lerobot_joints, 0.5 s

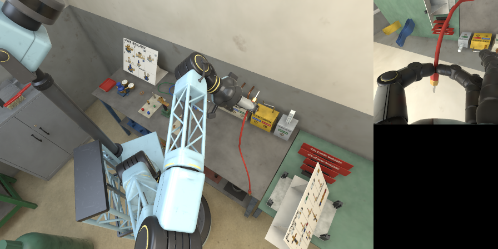R joints 77 51 131 128 -77 89 -46, 556 -10 696, 62 -24 -75, -22 86 -46, 1, tips 0 -14 159, 30 95 176, 0 11 161, -30 95 176. Torso joints 683. Base. Camera 278 -404 1344, 6 55 -84, 94 -32 -15
{"j1.pos": 77.1, "j2.pos": 50.9, "j3.pos": 131.0, "j4.pos": 127.5, "j5.pos": -77.4, "j6.pos": 89.1, "j7.pos": -46.5, "grip.pos": 1, "thumb_x.pos": 0.0, "thumb_y.pos": -13.7, "thumb_z.pos": 158.7, "index_x.pos": 30.3, "index_y.pos": 95.0, "index_z.pos": 176.2, "middle_x.pos": 0.0, "middle_y.pos": 10.7, "middle_z.pos": 161.3, "ring_x.pos": -30.3, "ring_y.pos": 94.5, "ring_z.pos": 175.9, "t1.pos": 682.7, "forward.pos": 0.0, "left.pos": 0.0, "turn_left.pos": 0.0}

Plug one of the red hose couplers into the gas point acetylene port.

{"j1.pos": 68.3, "j2.pos": 36.8, "j3.pos": 128.2, "j4.pos": 118.6, "j5.pos": -73.6, "j6.pos": 90.0, "j7.pos": -36.2, "grip.pos": 0, "thumb_x.pos": 0.0, "thumb_y.pos": 8.1, "thumb_z.pos": 143.4, "index_x.pos": 30.3, "index_y.pos": 94.6, "index_z.pos": 176.3, "middle_x.pos": 0.0, "middle_y.pos": -23.7, "middle_z.pos": 133.8, "ring_x.pos": -30.3, "ring_y.pos": 95.5, "ring_z.pos": 175.7, "t1.pos": 683.5, "forward.pos": 0.2, "left.pos": 0.0, "turn_left.pos": 0.0}
